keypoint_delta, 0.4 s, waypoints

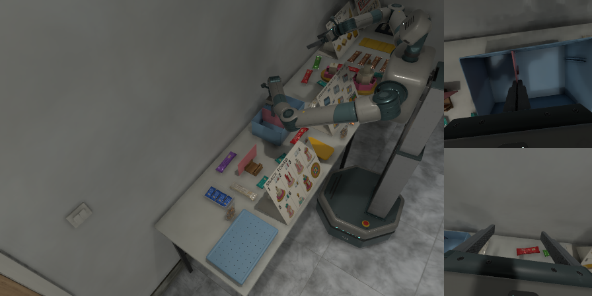R 487 1173 1845, -60 64 48, 63 1 78, 128. L 189 1437 1470, 0 100 0, 59 0 81, 2. Base. Camera 1560, -8 76 64, 99 10 0

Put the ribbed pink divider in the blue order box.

R500500500 L501525500496500497501500504
